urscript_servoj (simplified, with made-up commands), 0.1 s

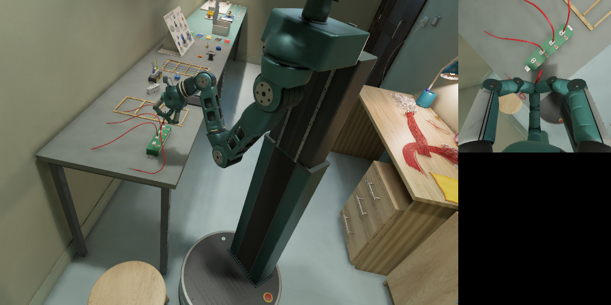R joints 87 17 130 39 -98 139, 188 -415 1006, 13 -35 -93, -86 42 -28, 2, tips 0 -9 137, 9 5 137, -8 5 137. Torso joints 683. Base. Camera 619 427 1620, -54 -56 -62, -79 58 16
servoj([1.5166, 0.2924, 2.2690, 0.6838, -1.7025, 2.4254])
rq_move(251)
set_thumb([0.000, -0.009, 0.137])
set_index([0.009, 0.005, 0.137])
set_middle([-0.008, 0.005, 0.137])
set_torso([0.683])
set_base([0.000, 0.000, 0.0000])

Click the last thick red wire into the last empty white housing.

servoj([1.5213, 0.2768, 2.2666, 0.6773, -1.6889, 2.4020])
rq_move(255)
set_thumb([0.000, -0.002, 0.133])
set_index([0.001, 0.000, 0.132])
set_middle([-0.001, 0.000, 0.131])
set_base([0.000, 0.000, 0.0001])
